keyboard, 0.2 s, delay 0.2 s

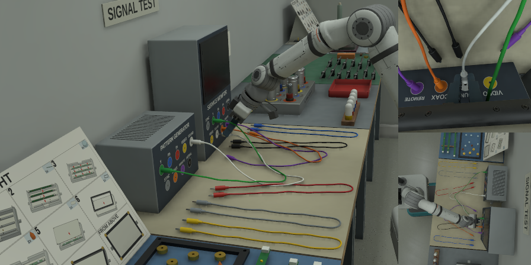R 53 571 1631, -55 81 20, -35 0 -94, 11. Camera 631, -2 33 94, 100 7 0

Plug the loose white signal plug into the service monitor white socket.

> a7 w3 x11
